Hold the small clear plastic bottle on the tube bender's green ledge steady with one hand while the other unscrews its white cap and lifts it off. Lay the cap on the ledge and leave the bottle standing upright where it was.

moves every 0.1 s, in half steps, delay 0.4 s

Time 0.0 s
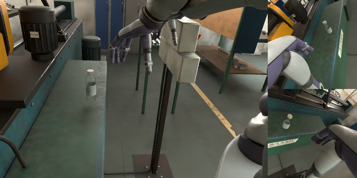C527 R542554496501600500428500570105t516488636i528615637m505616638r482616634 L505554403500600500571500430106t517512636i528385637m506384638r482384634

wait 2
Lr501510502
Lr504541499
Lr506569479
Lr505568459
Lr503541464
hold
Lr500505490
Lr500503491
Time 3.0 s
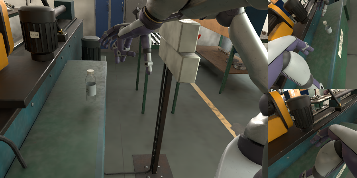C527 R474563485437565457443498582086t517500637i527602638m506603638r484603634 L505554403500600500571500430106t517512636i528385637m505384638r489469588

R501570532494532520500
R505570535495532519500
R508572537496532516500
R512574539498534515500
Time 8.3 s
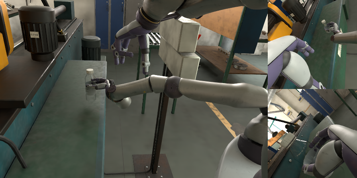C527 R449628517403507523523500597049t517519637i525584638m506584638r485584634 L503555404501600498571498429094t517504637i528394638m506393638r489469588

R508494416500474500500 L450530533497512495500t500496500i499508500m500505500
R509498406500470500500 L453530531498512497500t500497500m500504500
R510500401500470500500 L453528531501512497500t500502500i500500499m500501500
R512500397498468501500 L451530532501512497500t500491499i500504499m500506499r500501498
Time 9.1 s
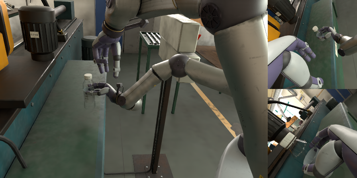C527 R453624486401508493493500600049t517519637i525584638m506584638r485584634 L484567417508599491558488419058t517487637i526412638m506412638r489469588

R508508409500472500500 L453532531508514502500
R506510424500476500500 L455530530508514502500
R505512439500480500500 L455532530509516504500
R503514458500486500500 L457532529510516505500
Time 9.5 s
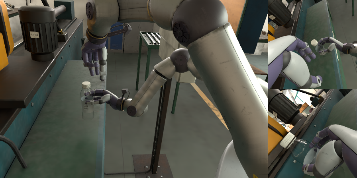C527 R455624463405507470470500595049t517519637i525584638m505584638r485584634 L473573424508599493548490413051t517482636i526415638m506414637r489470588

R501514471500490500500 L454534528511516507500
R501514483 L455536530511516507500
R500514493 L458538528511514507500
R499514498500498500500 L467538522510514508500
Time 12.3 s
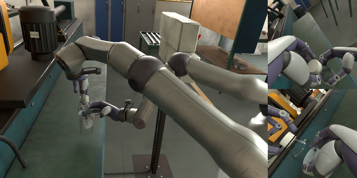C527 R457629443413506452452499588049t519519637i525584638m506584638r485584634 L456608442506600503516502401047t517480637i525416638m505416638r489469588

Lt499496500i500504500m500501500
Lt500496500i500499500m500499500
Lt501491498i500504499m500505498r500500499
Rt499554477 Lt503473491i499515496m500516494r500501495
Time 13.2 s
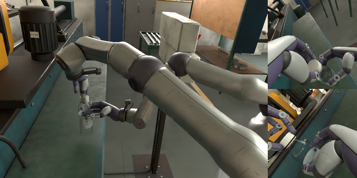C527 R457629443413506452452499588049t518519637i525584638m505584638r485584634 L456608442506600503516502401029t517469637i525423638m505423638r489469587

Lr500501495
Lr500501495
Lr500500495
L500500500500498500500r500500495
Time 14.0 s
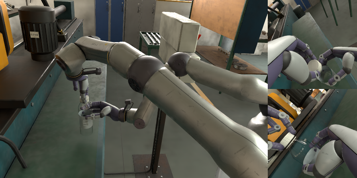C527 R457629443413506452452500588049t518519637i525584638m505584638r485584634 L456608442506600503516503401028t517469637i525424638m506424638r489472574

L497500499500464500500
L498500501498462501500t512451474
L497500499498462501500t515451474
Rt498554478r501491498 L499500498500462500500
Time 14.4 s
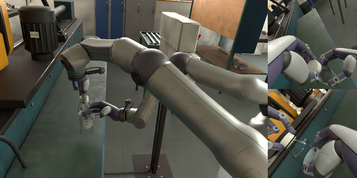C527 R457629443413506451451500587049t518519637i525584638m505584638r485584634 L456608442505600504529503404028t513469636i525425638m506424638r489472571

L499500498500462500500t520451473i498523491m500530485
L497500499500462500500t523451473
L497498499499460498500t526450473
L497498499497460499500
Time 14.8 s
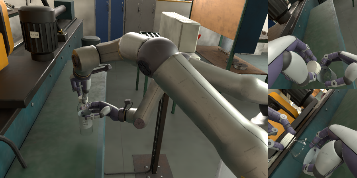C527 R456629443413506451451499587049t517519636i525584638m506585638r485585634 L456608442504600505553502415026t506468636i524427637m506423638r489472571

L496498498497458499500t530450472i498519492
L495500496497458499500
L495498496500456500500t530449471i498517493m500532483
L495498496500456500500
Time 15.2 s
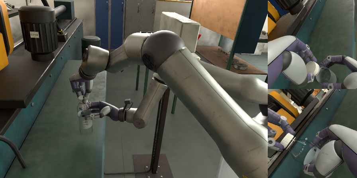C527 R456629442414506450450499586049t516519636i525584638m506585638r485585634 L457608442503600507573502432025t500468634i524430636m505423638r489472571

Rt506554477m500482494r501491498 L495498496497456499500
L498500497497456499500
L501498502498458501500t509453474i498527490m500528486
L501496502500462500500t495457477i497529489m500523489
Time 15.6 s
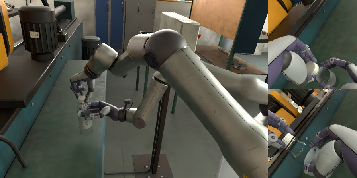C527 R456629442414506449449499586049t516519636i525584638m505585638r485585634 L457608442501600507588502453025t502467635i524431636m505421638r489472571

L504496502499464498500
L503496501499464498500t487459478m500519490
L502496503499464498500
L502496503499462498500t485459478
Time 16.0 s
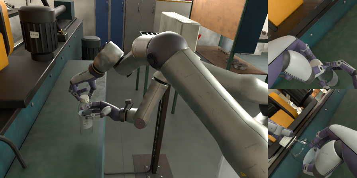C527 R457630443413506451451499587049t519519637i525584638m505585638r485584634 L456608442499600506598502482019t538463634i525425637m505431635r489472571

L504496502501462497500t484458478
Rt502554477 L504496502502464499500
L503498501499470498500t484457477m500521489
L503498501499476498500
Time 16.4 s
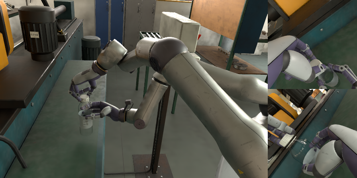C527 R457630443413506452452499588049t519519637i525584638m505585638r485584634 L456608442498600505600502509018t539463634i525426637m506431636r489472571

L502498499499484498500t485458478i498525491
hold
Lt488455476i498526490m500526487
Rt501555477 Lm500527486
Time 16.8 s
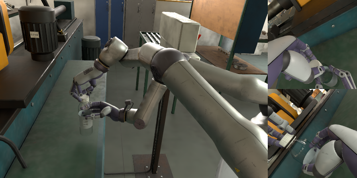C527 R457630443413506452452499587049t519519637i525584638m506584638r485584634 L456608442497600505594502535022t532465635i525426637m505428637r489472571

Lt498465485i499520494m500522490
L501498497t499487496i500507498m500509497
Rt505555477 L501496497500502500500t503500500i500499500m500501500
Lt502501500i500499500m500499500
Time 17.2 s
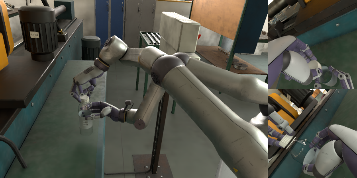C527 R457629443413506452451499587049t518518637i525584638m506584638r485584634 L456607442497600504591501541025t524467636i525426637m505424638r489472571

L501498497500502500500t501501500i500499500
Lt500501499i500499499m500498499
L499498498499504498500t498505499i500495499m500495499r500500503
L498498501500518500500t494513500i501489500m500492500r500499509
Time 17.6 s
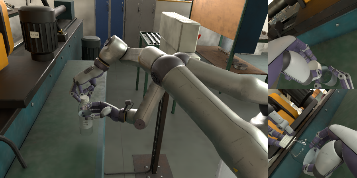C527 R457629443413506452451499587049t518518637i525584638m505584638r485584634 L457607442497600505591501541028t524468637i525424638m506423638r489472571

L498500501500534500500t491513500i501489501m500495500r500499512
L499500498500558500500t493507500i500496501m500499500r500498511
L499502498500578500500t497500500i500502500r500498508
L500500496502588499500i500505500r500499505
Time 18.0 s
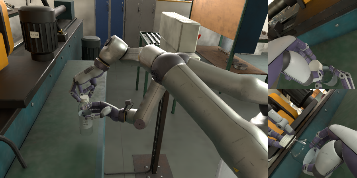C527 R457630443413506452452499588049t519519637i525584638m505584638r485584634 L457607442497600505592501539035t525472636i525421637m506420638r489472571

L499500498502588499500
L497498499503576501500r500500502
L498500501503562501500t499499500i500501500
L497500499502554499500
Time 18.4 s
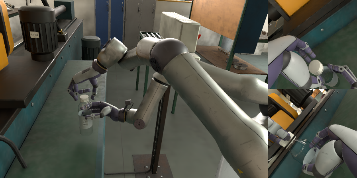C527 R457630443413506452452499588049t519519637i525584638m505584638r485584634 L456607442498600505600502499051t517482636i526413638m506416638r489470585

L496500498502550499500
L497500499502548499500
L497502499500548500500
Rt502555477 L500502500500550500500
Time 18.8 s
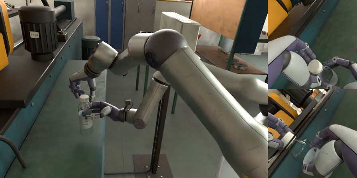C527 R457630443413506452452499588049t519519637i525584638m505584638r485584634 L457607442501600505583502445048t517481637i525416638m506416638r489470588

L500500500500552500500t500496500i500504500m500504500
L501500502499554498500t501495500i500503500m500503500r500500499
L501502502499546498500t500499500i500501500m500501500r500499500
L502502499502524499500t500496500i500505500m500505500
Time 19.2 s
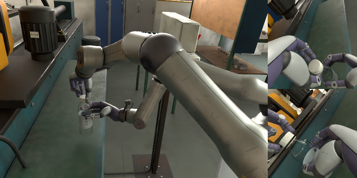C527 R457630443412506452452499588049t519519637i525584638m505584638r485584634 L456607442504600505558502419047t516480637i525416638m505416638r489470588

Lr500500501
Li500505500m500505500
Lt500496500i500499500m500499500
Li500499500
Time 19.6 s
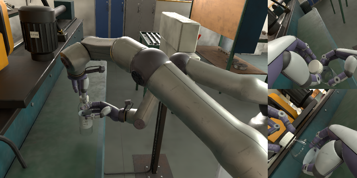C527 R457630443412506452452499588049t519519637i525584638m506584638r485584634 L456607442505600504524502403041t517477637i525419638m505419638r489470588

Lt500496500
Lt500496500
Lt500501500i500502500m500501500
Lt500493498i499506499m500506498r500500497
Lt501484496i499511498m500510497r500502495
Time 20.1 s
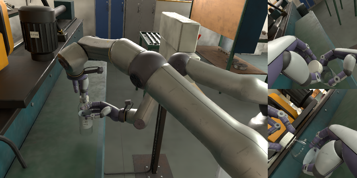C527 R457630443413506452452499588049t519519637i525584638m506584638r485584634 L456607442505600504521503402034t517472637i525421638m506421638r489469589

Rt501555477 Lt502477493i499513497m500512496r500502495
L498500501500490500500r500501495
L498500501497468499500t502478493i499513496m500512496r500501495
L500500500497452499500t502481494i499512497m500510497r500501495
L502500499500448500500t501485496i499509498m500508498r500501495
L500500500501450502500t502483495i499510498m500509497r500501495
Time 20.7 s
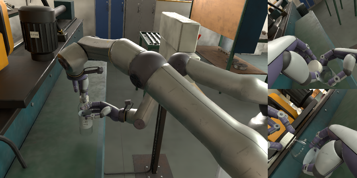C527 R457629443413506452452499588049t518519637i525584638m506584638r485584634 L456607442505600504522503403030t517469636i525423638m505423638r489471584

L500500500500450500500t502480494i499512497r500501495
L501500502500452500500t502478493i499513497m500511496r500500495
L501500502498450501500r500500496
L501498502500444500500r500499497
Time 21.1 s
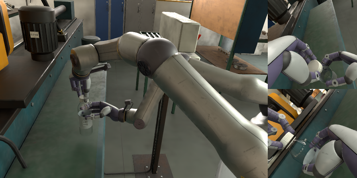C527 R457629443413506452452499587049t518519637i525584638m506584638r485584634 L456607442505600505554502416030t517469636i525423638m506423638r489472577

R503516501 L501498502500440500500
L499500503500428500500
L499500503498414501500
L498498501498410501500
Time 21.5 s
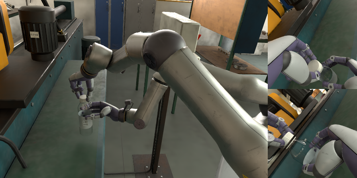C527 R457629443413506452452499587049t518519637i525584638m505584638r485584634 L457607442503600505581501442029t517469636i525423638m505423638r489473572

L500498500498414501500
L500500500498430501500
L503500501499452498500t501483495i499510497m500508497
L502500499499474498500t500494499i500503499m500503499
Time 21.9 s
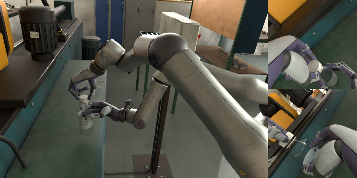C527 R457629443413506452452499588049t518519637i525584638m506584638r485584634 L456607442499600506600501495029t517469636i525423638m505424638r489472571

Lt500501500i500499500m500499500
L500500500498502501500t500501500i500499500m500499500
L500500500498506501500t500501500i500498500m500498500
L500500500500518500500t499501500i500498500m500497500
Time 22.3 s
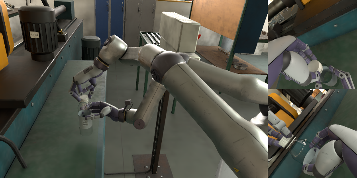C527 R457629443413506452452499587049t518518637i525584638m505584638r485584634 L456607442497600505592501540030t517469636i525423638m506424638r489472571

L497502499500534500500t499507500i501495500m500494500r500500503
L497500499500558500500t499509500r500499509
L499500498502580499500t499508500i500498500m500498500r500499512
Rt500554477 L501500497502590499500t500503500r500498511
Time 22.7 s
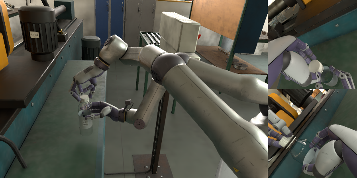C527 R457629443413506452452499588049t518519637i525584638m505584638r485584634 L457607442497600504593502538035t518472637i525421638m505422638r489472571

L502500499502590499500r500498508
L500500500503576498500r500499505
L497498499504562500500r500499503
L497500499503556501500
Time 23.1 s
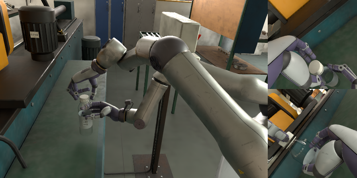C527 R457629443413506452452499588049t518519637i525584638m505584638r485584634 L456607442499600505600502491048t516481637i525417638m506417638r489471581

L496500498502552499500r500500501
L497500499502548499500r500500501
L498502501500548500500
L498502501500552500500
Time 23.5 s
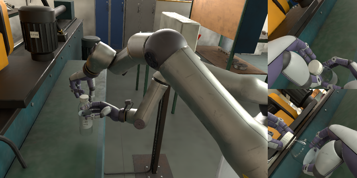C527 R457629443413506452452499588049t518519637i525584638m506584638r485584634 L457607442502600506581502441047t517481637i525417638m506417638r489469587

L500500500500552500500
L501500502500554500500t500494499i500503499m500503499r500500499
L501502502499544498500t500498500i500502500m500501500r500499500
L500502500501524497500t500496500i500504500m500504500r500500501
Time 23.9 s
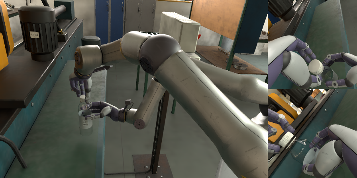C527 R457629443413506452452499588049t518519637i525584638m506584638r485584634 L456607442504600505554502416047t517481637i525417638m506417638r489469588

Lt500497501i500504501m500504501r500500501
L499502498500500500500t500496500i500504500m500504500
Lt500496500i500505500m500505500
Lt500495500i500501500m500505500
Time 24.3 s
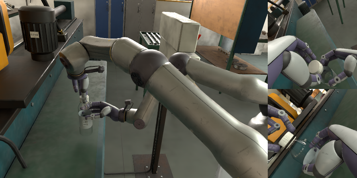C527 R457629443413506452452500588049t518519637i525584638m506584638r485584634 L456607442505600504522502403042t517477636i525419638m505419637r489469588

Lm500501500
Lt500496499i500504499m500502499r500500499
Lt501488497i499509498m500507497r500501495
Lt501480494i499513497m500512496r500502495
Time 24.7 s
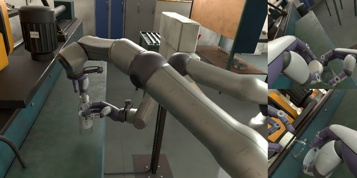C527 R457629443413506452452499588049t518518637i525584638m505584638r485584634 L456607442505600504521503402034t517473637i525423638m506424638r489469589

Lt502478493i499513496m500512495r500501495
Lt502478493i499514496m500513495r500501495
Lr500501495
Li499513497m500512496r500501495
Lr500501495
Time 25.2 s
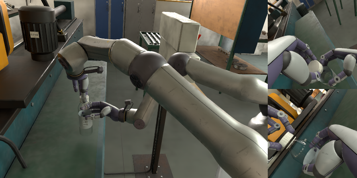C527 R457629443413506452452499588049t518518637i525584638m506584638r485584634 L456607442505600504521503402030t517471637i525424638m505425638r489470584

L500500500499490498500r500501495
L499500498499468498500r500501495
L499500498498452501500r500500495
L502500499498446501500
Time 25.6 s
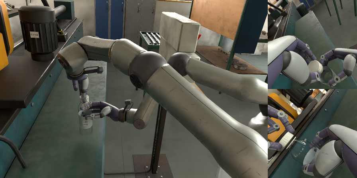C527 R457629443413506452452499588049t518518637i525584638m505584638r485584634 L456607442505600504521503402029t517471636i525424638m505425637r489472578

L502500499498448501500
L500500500500452500500
L501500502500452500500
L503500501498448501500
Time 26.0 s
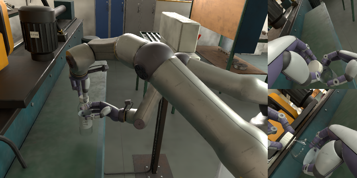C527 R457629443413506452452499587049t518518637i525584638m506584638r485584634 L456607442505600505546502411029t517471636i525424638m506425638r489472572

L504498502498444501500
L502498503500440500500
L501498502500428500500
L500496500498416501500
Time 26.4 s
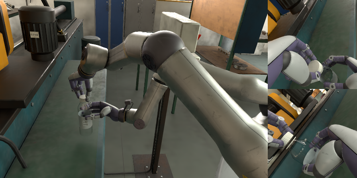C527 R457629443413506452452499587049t518518637i525584638m506584638r485584634 L456607442503600506575501434029t518471636i525424638m506425638r489472571

L499492503498410501500
L501492502498414501500
L503498501497430499500t500478494
L503500501497452499500
